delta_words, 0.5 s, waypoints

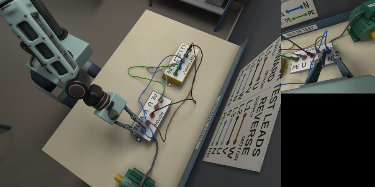R -35 615 82, 62 69 -37, -51 0 -86, 22. Base. Camera 700, -5 94 35, 100 5 0

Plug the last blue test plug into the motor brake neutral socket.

R left 6 up 9 away 4 tipaway 0 open 2 B500500500
